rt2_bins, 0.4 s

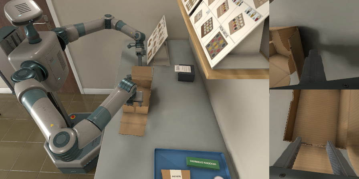R 591 -190 87, 6 41 -91, 99 -13 1, 64. L 629 165 60, -1 -65 -76, 10 76 -65, 0. Base. Camera 644 -861 845, -5 72 -69, 100 2 -5

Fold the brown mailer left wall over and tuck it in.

0 128 128 128 128 128 128 126 155 94 142 115 98 158 225 128 128 128
